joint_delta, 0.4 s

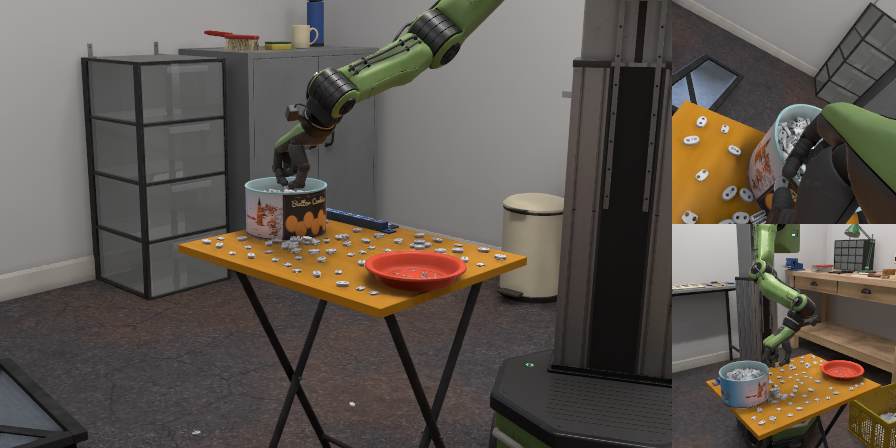R joints 18 39 51 -86 112, 372 -615 110, 4 -6 -100, -62 -78 2, 4, tips 18 33 107, 18 59 108, 6 45 63, -10 43 56. Torso joints 706. Base. Camera 1883 -32 444, -92 -30 -24, -31 95 1

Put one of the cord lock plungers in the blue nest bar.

R501500502498500496t500505498i501495497m500500500r500499501 B500500484
